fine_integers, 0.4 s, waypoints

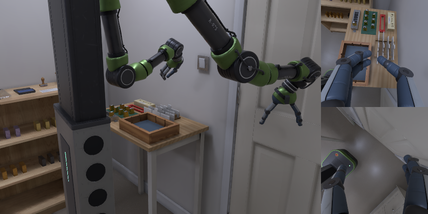R 652 -214 220, 13 10 -99, 78 -63 4, 126, tips 0 -75 146, 12 74 147, -12 74 147. L 507 444 312, -9 61 -79, 99 15 0, 13, tips 0 15 145, 12 -15 147, -12 -15 147. Base. Camera -352 -898 639, 50 81 -31, 85 -52 0
65240,-21449,21975,-27910,-13447,-2566,12610,0,-7484,14559,1152,7362,14675,-1152,7362,14675,50710,44384,31170,-16826,-19498,-5783,1287,0,1521,14503,1151,-1476,14660,-1152,-1475,14659,0,0,0

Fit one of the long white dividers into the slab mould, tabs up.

65221,-21331,22008,-27937,-13464,-2568,12610,0,-7483,14560,1151,7360,14675,-1152,7360,14675,50685,44501,31119,-16848,-19519,-5750,1314,0,1548,14512,1151,-1510,14671,-1152,-1510,14671,342,-1831,-2
